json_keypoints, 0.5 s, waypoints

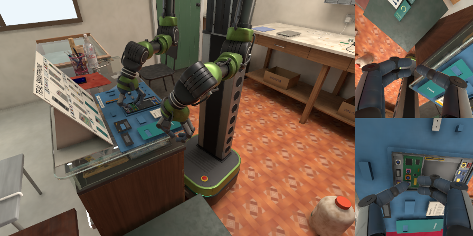R 499 -31 25, -8 1 -100, -99 6 8, 16, tips 0 -20 134, 12 14 131, -12 14 131. L 535 286 56, 0 0 -100, 41 -91 0, 8, tips 0 13 129, 12 -12 131, -12 -11 131. Base. Camera 862 657 501, -54 -60 -59, -73 69 -3
{"right": {"points": [508.8, -32.0, 144.8, 517.3, -32.5, 23.8, 481.1, -30.3, 26.7], "thumb": [0.0, -19.7, 133.6], "index": [11.5, 14.1, 130.5], "middle": [-11.5, 13.5, 130.9]}, "left": {"points": [535.2, 286.4, 176.0, 540.4, 273.3, 56.0, 529.1, 298.5, 55.9], "thumb": [0.0, 13.2, 129.5], "index": [11.5, -11.8, 130.7], "middle": [-11.5, -11.4, 130.5]}, "base": [0.0, 0.0, 0.000]}

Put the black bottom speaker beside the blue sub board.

{"right": {"points": [442.1, -145.2, 156.2, 465.7, -150.6, 37.2, 428.2, -142.6, 35.5], "thumb": [0.0, -18.8, 129.9], "index": [11.5, 17.0, 130.5], "middle": [-11.5, 16.5, 130.9]}, "left": {"points": [534.2, 285.7, 176.7, 539.5, 272.7, 56.7, 528.2, 297.9, 56.7], "thumb": [0.0, 13.2, 129.4], "index": [11.5, -11.5, 130.5], "middle": [-11.5, -11.7, 130.7]}, "base": [0.2, -0.1, 0.000]}
